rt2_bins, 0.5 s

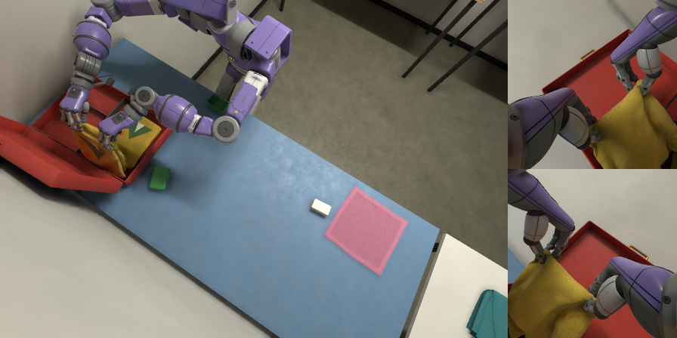R 675 -190 1004, 57 20 -80, 70 38 60, 4, tips 16 32 124, 21 50 126, 9 51 127, -13 47 121. L 657 -68 1005, 61 -4 -79, -78 17 -60, 2, tips 16 -34 124, 22 -50 126, 8 -51 128, -13 -47 122. Base. Camera 689 534 1899, -30 -14 -94, -61 79 8

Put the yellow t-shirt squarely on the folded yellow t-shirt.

0 105 125 120 127 136 127 255 128 128 128 128 128 128 128 128 128 128 128 128 105 125 120 127 136 128 255 128 128 128 128 128 128 128 128 128 128 128 128 128 128 128
